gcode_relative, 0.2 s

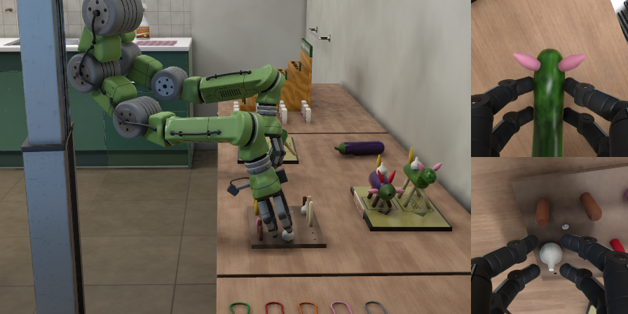R 461 -445 45, 33 -8 -94, 22 98 0, 22, tips 18 -19 147, 18 19 146, -18 19 146, -18 -19 146. L 494 -39 72, -9 -20 -98, -83 55 -4, 27, tips 19 20 146, 18 -22 146, -18 -23 146, -18 21 146. Base. Camera 142 -1916 646, 14 95 -27, 99 -14 0

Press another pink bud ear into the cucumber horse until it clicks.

T1 G91 G1 X0.0 Y0.0 Z0.0 A0.0 B0.0 C0.0 S22.1
T2 G91 G1 X4.3 Y6.3 Z-0.1 A1.7 B-3.3 C-14.0 S11.6
